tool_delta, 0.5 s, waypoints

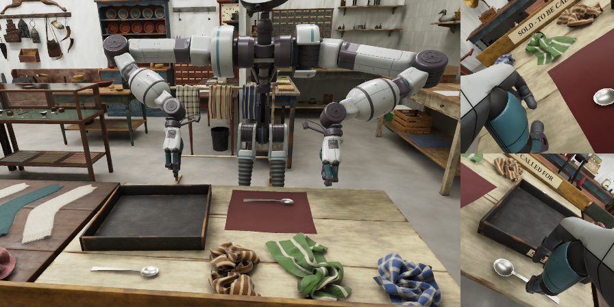R -234 517 1168, 0 100 -1, -11 -1 -99, 17, tips 21 33 156, 29 90 159, 7 51 135. L 346 512 1013, 0 100 -1, 11 1 99, 13, tips 24 -35 134, 26 -82 135, 8 -54 93. Base. Camera 1402, -1 36 93, 100 2 0

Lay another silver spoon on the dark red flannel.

R500500500500500500567t501454496i492540494m501502459 L500500500500500500501t500500500i500500500m500500500 B500500500
